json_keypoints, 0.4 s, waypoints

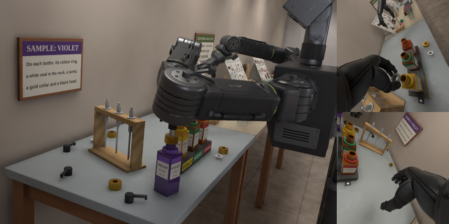R 461 -257 1031, 0 0 -100, 75 66 0, 63, tips 12 2 105, 17 77 105, 3 77 106, -10 78 102, -23 75 92. L 396 107 1013, -1 1 -100, -52 85 1, 21, tips 13 -22 104, 20 -56 105, 5 -56 105, -8 -35 49, -18 -34 44. Base. Camera -18 1077 1249, 41 -88 -24, -89 -44 9
{"right": {"points": [460.6, -257.1, 1151.1, 429.8, -284.4, 1031.0, 492.3, -229.9, 1031.2], "thumb": [12.4, 1.6, 104.6], "index": [17.3, 77.3, 105.5], "middle": [3.3, 76.9, 105.6], "ring": [-10.5, 77.6, 102.0], "little": [-22.8, 75.3, 91.5]}, "left": {"points": [397.2, 106.1, 1132.5, 385.7, 124.4, 1012.7, 407.0, 89.3, 1012.4], "thumb": [13.0, -22.5, 104.4], "index": [20.4, -56.1, 104.9], "middle": [5.4, -56.2, 104.9], "ring": [-8.2, -35.2, 49.1], "little": [-18.0, -34.1, 44.5]}, "base": [0.0, 0.0, 0.000]}

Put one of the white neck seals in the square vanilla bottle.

{"right": {"points": [460.0, -256.7, 1151.5, 429.3, -283.7, 1031.4, 491.5, -229.5, 1031.7], "index": [17.2, 77.2, 105.4], "middle": [3.3, 77.0, 105.6], "ring": [-10.4, 77.0, 102.0], "little": [-23.6, 78.1, 90.3]}, "left": {"points": [399.4, 96.6, 1106.1, 392.0, 107.8, 986.2, 405.5, 85.3, 986.1], "thumb": [13.6, -28.6, 103.2], "index": [19.9, -53.1, 104.3], "middle": [5.3, -53.1, 103.9], "ring": [-8.3, -34.6, 49.6], "little": [-17.8, -34.2, 44.4]}, "base": [0.1, 0.1, 0.000]}
